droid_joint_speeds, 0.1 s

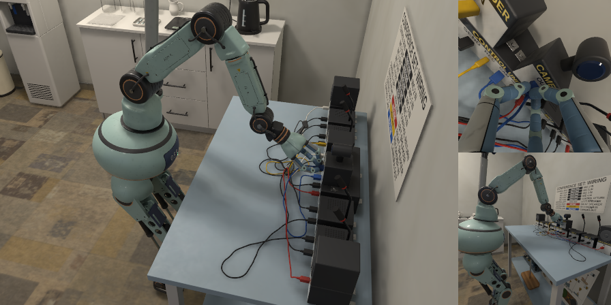R joints 7 35 114 -9 -31 67, 630 -64 138, 82 -3 -58, 24 -89 39, 8, tips 0 -16 145, -1 -1 138, -14 11 147. Torso joints 285. Base. Camera 596 -1158 1027, -20 76 -62, 97 25 0

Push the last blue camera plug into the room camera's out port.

[0.00, -0.10, 0.22, 0.04, -0.13, -0.04, 1.00, 0.000, -0.043, 0.022, 0.022, 0.008, 0.010, -0.056, 0.040, 0.058, 0.000, 0.000, 0.000, 0.00]
